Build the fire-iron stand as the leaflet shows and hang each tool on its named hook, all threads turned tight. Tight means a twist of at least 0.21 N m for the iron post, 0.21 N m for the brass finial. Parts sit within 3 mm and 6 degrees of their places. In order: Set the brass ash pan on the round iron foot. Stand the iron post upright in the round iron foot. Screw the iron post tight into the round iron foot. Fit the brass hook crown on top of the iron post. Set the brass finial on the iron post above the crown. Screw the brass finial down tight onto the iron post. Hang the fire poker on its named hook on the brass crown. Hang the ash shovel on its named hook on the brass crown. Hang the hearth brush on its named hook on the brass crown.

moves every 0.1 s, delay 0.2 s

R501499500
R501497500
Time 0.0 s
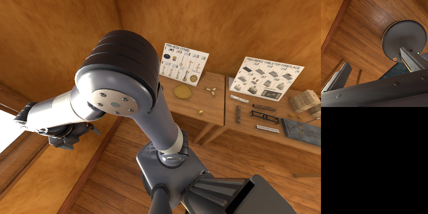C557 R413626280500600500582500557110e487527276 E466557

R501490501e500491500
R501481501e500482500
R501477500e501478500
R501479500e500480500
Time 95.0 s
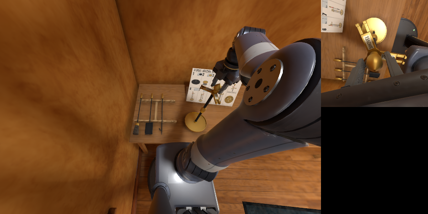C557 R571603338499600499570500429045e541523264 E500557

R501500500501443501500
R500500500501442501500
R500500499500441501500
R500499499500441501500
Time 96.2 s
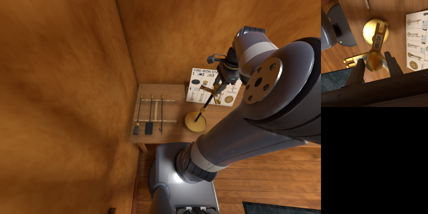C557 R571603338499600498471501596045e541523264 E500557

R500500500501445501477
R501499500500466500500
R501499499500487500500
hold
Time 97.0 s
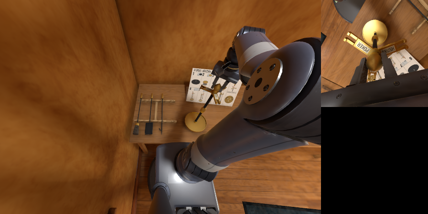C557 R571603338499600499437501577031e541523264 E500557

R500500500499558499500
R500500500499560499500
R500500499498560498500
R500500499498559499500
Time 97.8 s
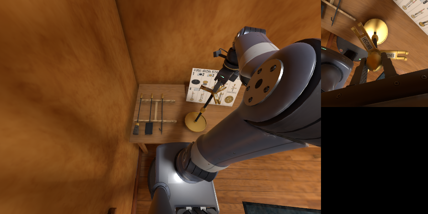C557 R571603338500600499589501546031e541523263 E500557

R500500500499558500500
R500500500499560499500
R500500500499559499500
R500500500499559499500
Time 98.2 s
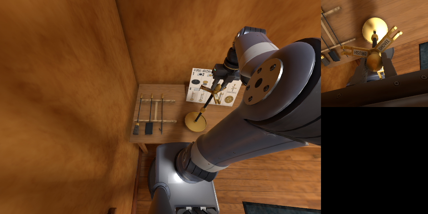C557 R571603338499600499596501471031e541523264 E500557

R500499500499558499500
R500499500499558499500
R500499500499560499500
R500499499498560498500
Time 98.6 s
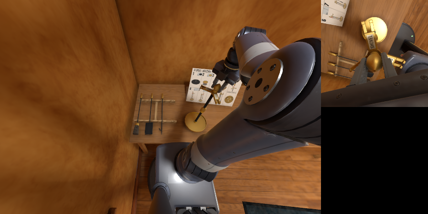C557 R571603339498600500526500403031e541523264 E500557

R500499499498558499500
R500499499498558499500
R500499499498559499500
R500499499498560499500
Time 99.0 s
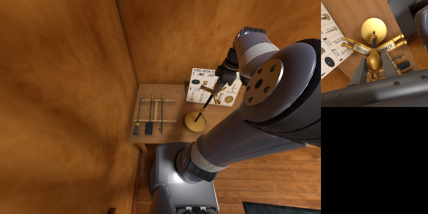C557 R571603338500600500442500419031e541523263 E500557

R500499499498559500500
R500499500499559500500
R500499500499555500500
R500499499499534500500
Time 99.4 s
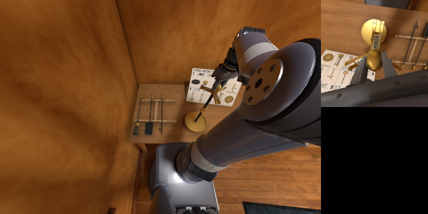C557 R571603338499600499401499484031e541523264 E500557

R500499499499512500500
hold
hold
hold
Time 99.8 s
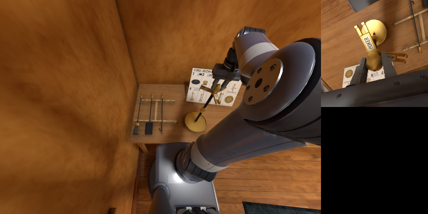C557 R571603338499600499401499514031e541523264 E500557

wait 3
R500499499500500500514
R500499499500496500500
R500499499500475500500
R500499499500453501500
R500499500500443501500
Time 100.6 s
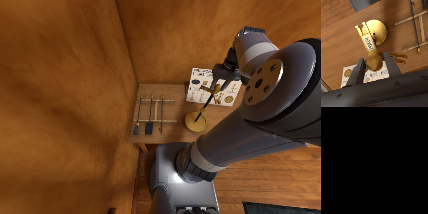C557 R571603338499600499401499487045e541523263 E500557

R501500500500443501500
R500500500501441501500
R500500500501441501500
R500500499501441501500
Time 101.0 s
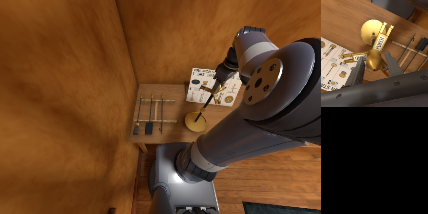C557 R571603338499600499437498422045e541523264 E500557

R500500499500442501500
R501500500500443501500
R501500500501442501500
R500500500501440501500
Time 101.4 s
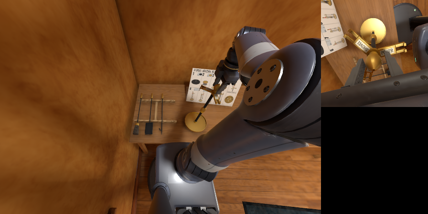C557 R571603338499600498520499402045e541523264 E500557

R500499499500442501500
R500499500500442501500
R500500500501441501500
R500500500501442501500
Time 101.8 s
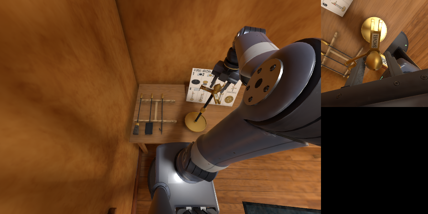C557 R571603338499600499589500455045e541523264 E500557

R501500499500442501500
R501500500500440501500
R500500500501442501500
R500499499501442501500
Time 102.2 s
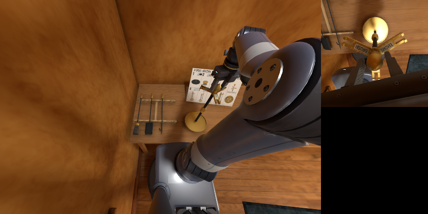C557 R571603338499600498591502542045e541523264 E500557

R500499499501441501500
R500500500501442501500
R500500500500442501500
R501500500500442500500
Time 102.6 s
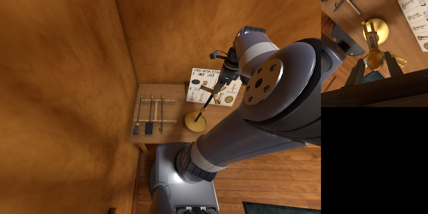C557 R571603338499600499525501597045e541523264 E500557

R501500500501441501500
R500500499501442501500
R500500499501446501476
R500499500500465501500
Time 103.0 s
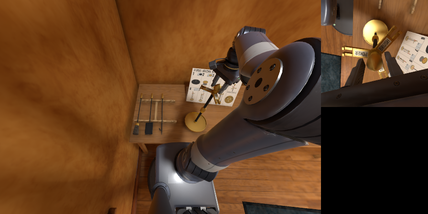C557 R571603338499600499441501581045e541523264 E500557

R500499500500488500500
hold
R501500500500504500500
R501500500500525500500
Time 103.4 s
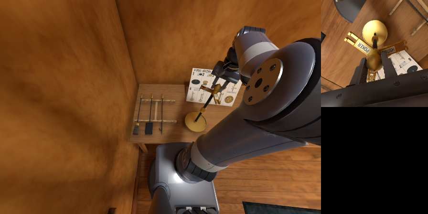C557 R571603338499600498419500559031e541523264 E500557

R500500500500547499500
R501500500499557499500
R501500499499559499500
R501500499499559498500
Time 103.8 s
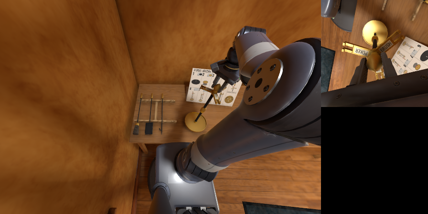C557 R571603338498600499475500597031e541523264 E500557

R501500499498559498500
R501500499498558499500
R501500498498558499500
R501500498498559499500
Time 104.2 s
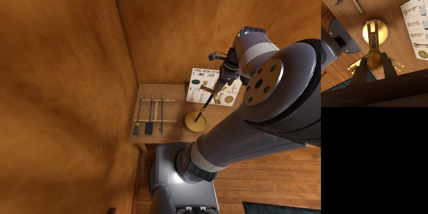C557 R571603338499600500550500586031e541523263 E500557

R500500498498558500500
R500500498498560500500
R500500498498560500500
R500500498498560500500
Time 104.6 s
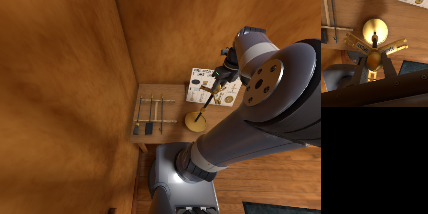C557 R571603338499600500600501504031e541523263 E500557

R500500498498559500500
R500499498499559499500
R499499498499558499500
R499499498498558499500
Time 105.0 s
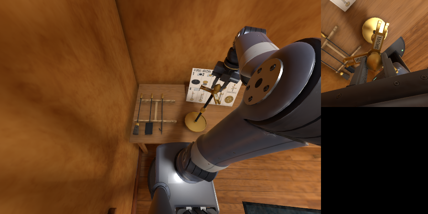C557 R571603338499600500566500425031e541523263 E500557

R499499498498560499500
R499499498498559499500
R499499498498559499500
R499499499498560499500
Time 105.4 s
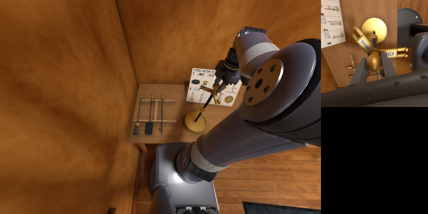C557 R571603338499600500494500400031e540523263 E500557

R499499499498559499500
R499499499498559500500
R499499499499559500500
R499499499499558500500
